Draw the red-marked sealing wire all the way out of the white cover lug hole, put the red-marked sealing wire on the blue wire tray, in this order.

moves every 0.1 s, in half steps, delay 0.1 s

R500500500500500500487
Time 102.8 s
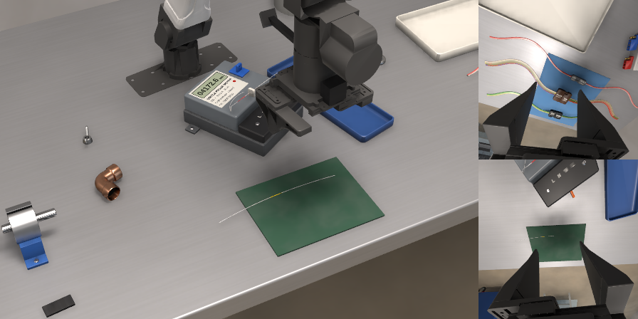C543 R513686469500600502585499553075 L638687547499600500585501553075

R492500509500512500500
R482500524500530500483
R469500549499554502500
R455496569499574502488
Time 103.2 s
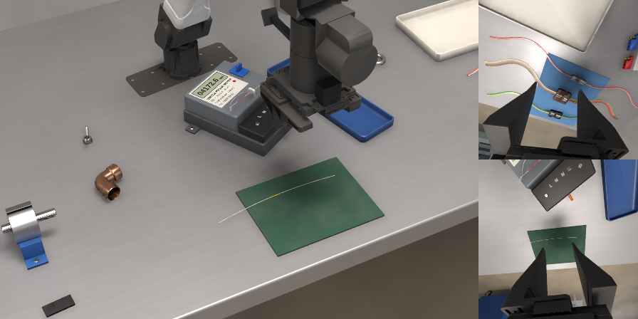C543 R511687471499600503590500545049 L638687547499600500585501553075

R446494582497586500500
R442496587497590500487
R441504589499592502500
R443512586499592502494
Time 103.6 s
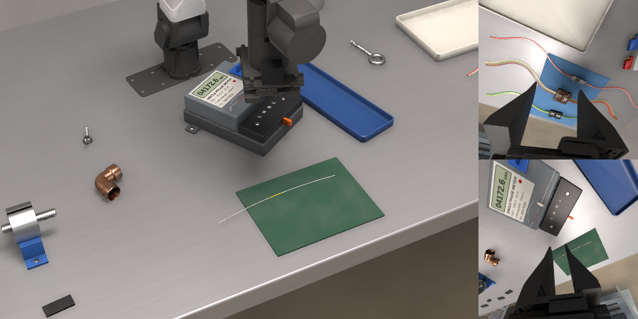C543 R502686485500600502600500497024 L638687547499600500585501553075

R453520571499586502500
R468524547499574502500
R483524523499554502500
R492520509
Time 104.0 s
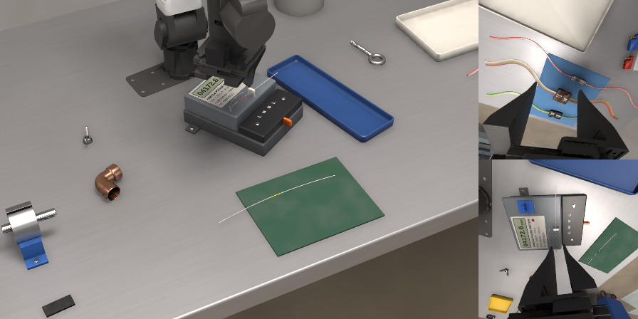C543 R495689495499600502587502451018 L638687547499600500585501553075

hold
hold
hold
R495516496498508499500
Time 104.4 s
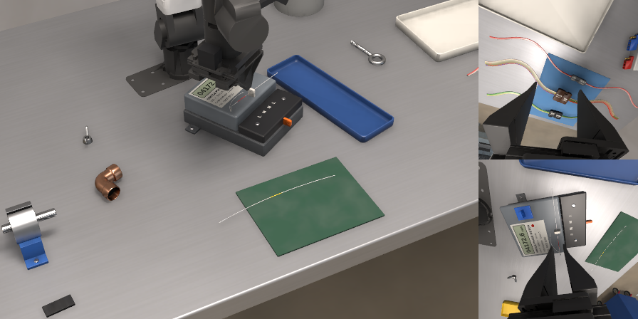C543 R495691496499600503583502444018 L638687547499600500585501553075

R494530492497512500500
R492538494497514500500
R494536495497514500500
R495528496
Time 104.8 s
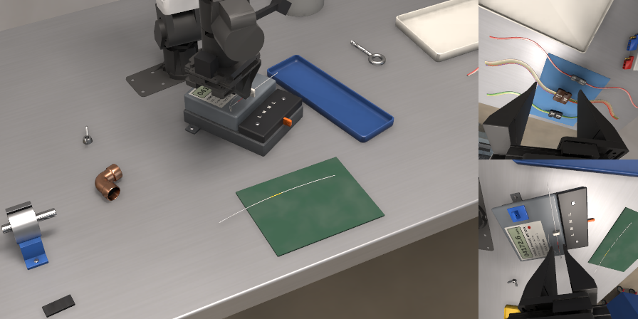C543 R494695495500600502580501440018 L638687547499600500585501553075

R497520497498506499500
R498512499
hold
hold
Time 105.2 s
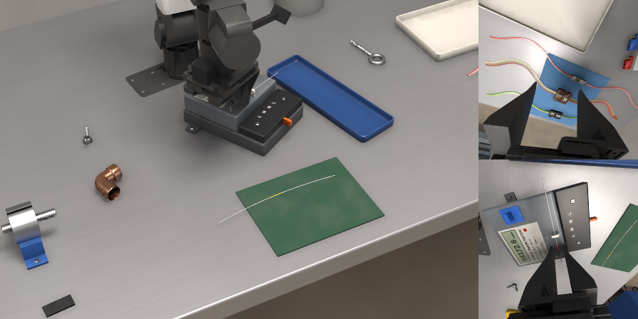C543 R494698495500600501578501438018 L638687547499600500585501553075

R499504502500502500482
hold
hold
hold
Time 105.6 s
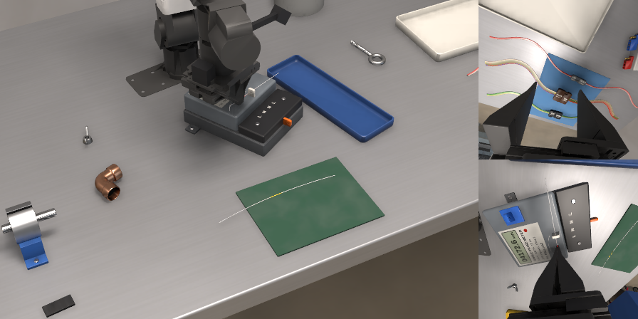C543 R494698495500600501578501438000 L638687547499600500585501553075

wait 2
R498500487498500499500
R492496475496500499500
R483496462
R473496448
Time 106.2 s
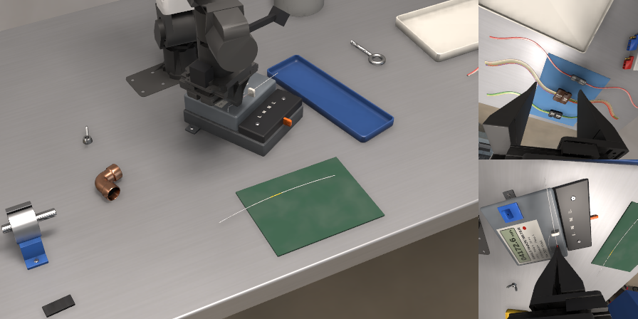C543 R493698494500600501578501438000 L638687547499600500585501553075

R463496432
R452496420
R448494416500498500500
R448488419
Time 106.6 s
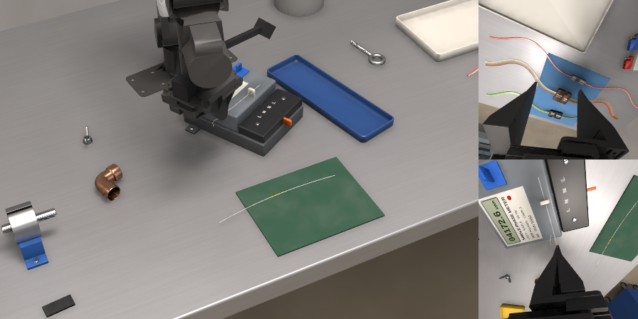C543 R486698483500600501578500437000 L638687547499600500585501553075

R458466435
R471444454
R482438474
R492446488500500500500
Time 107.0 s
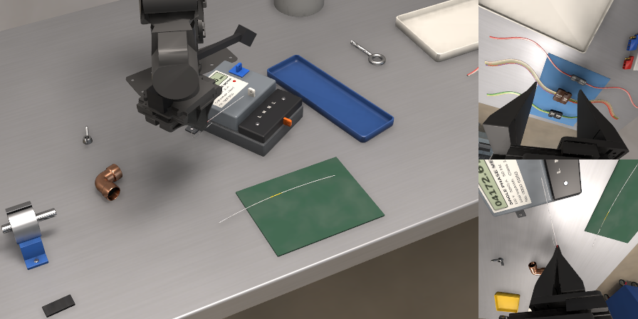C543 R480691473500600500578500438000 L638687547499600500585501553075

R497466497500500500500
hold
hold
hold
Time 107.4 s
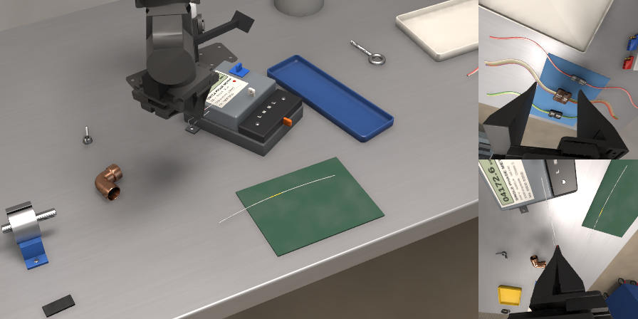C543 R479686473500600500578500438000 L638687547499600500585501553075

R515496507500488500500
R536496520500474500500
R570496544500454500500
R602496565500440500500
R622496582500430500500
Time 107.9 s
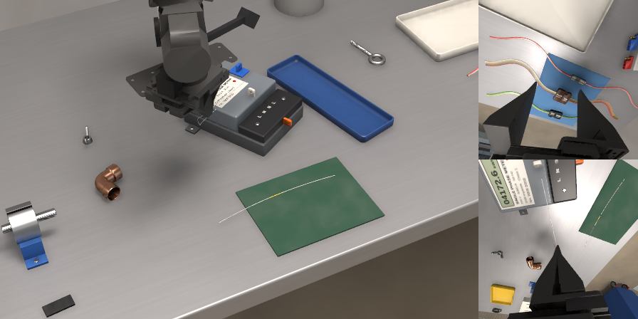C543 R485686475500600500586500448000 L638687547499600500585501553075

R632498588499426502500
R637502592499424502500
R637508595499424502500
R634518595500426503500
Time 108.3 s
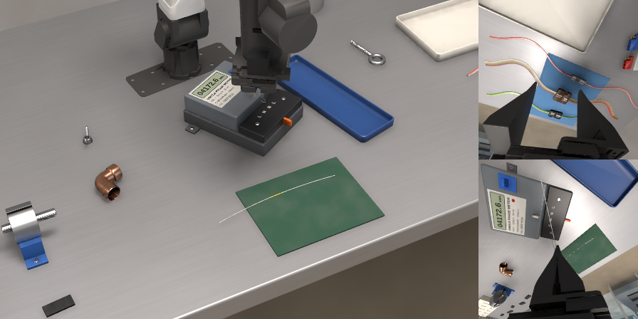C543 R507686488501600500599499488000 L638687547499600500585501553075

R632532588500426503500
R618556574499426502500
R594576559497428500500
R563574537497438500500
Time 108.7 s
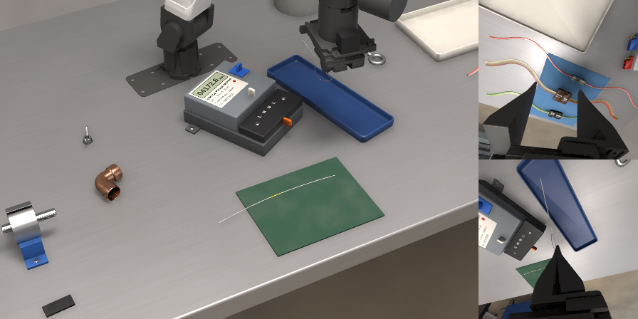C543 R529691504500600501595500531000 L638687547499600500585501553075

R533564517500452500500
R509546508500470503500
R499534504
R497522503
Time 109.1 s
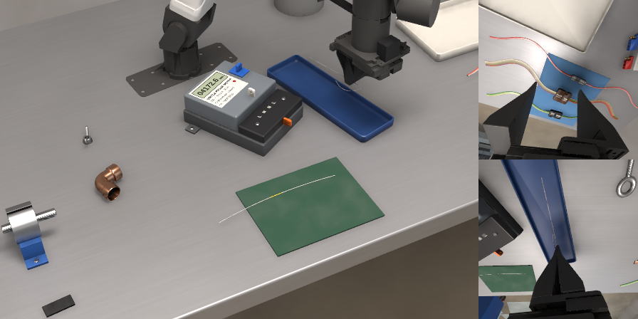C543 R537701509501600500581499558000 L638687547499600500585501553075

hold
hold
hold
R497526503500496500500
R497540503497496497500
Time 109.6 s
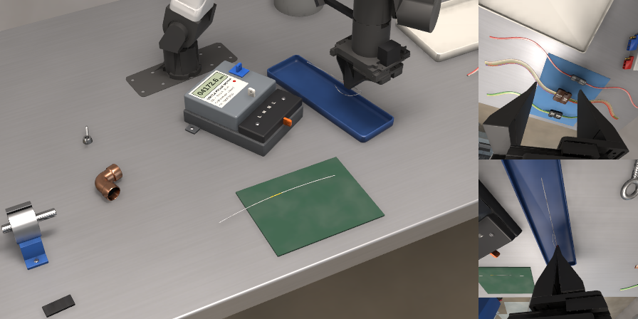C543 R537702509501600500581499559000 L638687547499600500585501553075

R499548502497498497500
R500544500497498495500
R501534498
R499526502
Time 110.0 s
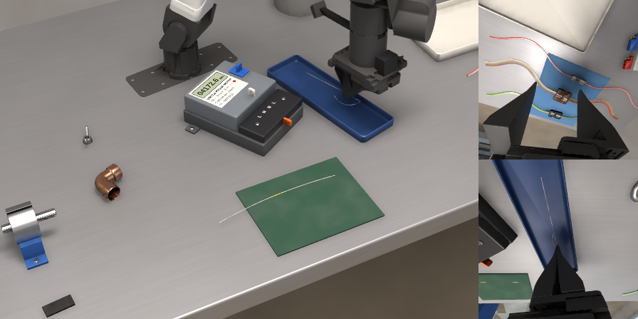C543 R537708509504600498580498560000 L638687547499600500585501553075

hold
R497510500
hold
hold
R496508502499498502510
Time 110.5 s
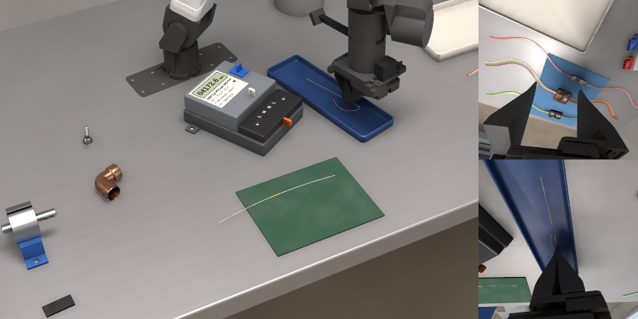C543 R537711509505600498580497560000 L638687547499600500585501553075

R496508502499498502507
hold
hold
R499494502500498500511
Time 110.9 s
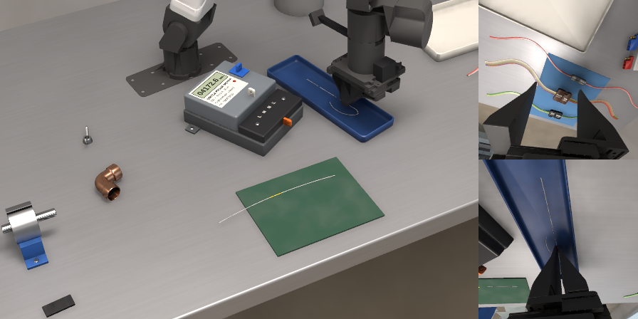C543 R537711509505600497580498560004 L638687547499600500585501553075

R499476502
R499446502
R506410500
R511392496498500496525
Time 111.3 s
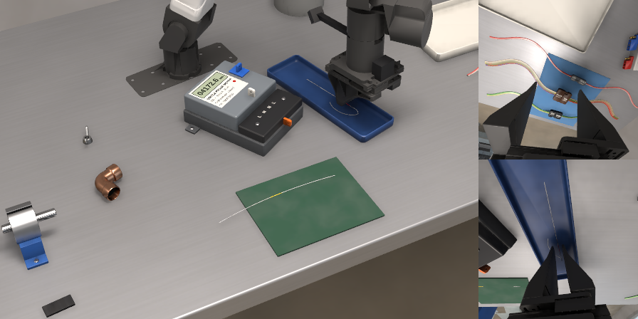C543 R536709509503600499580499560015 L638687547499600500585501553075

R508400496
R503428500
R500460503498498499500
R502478501
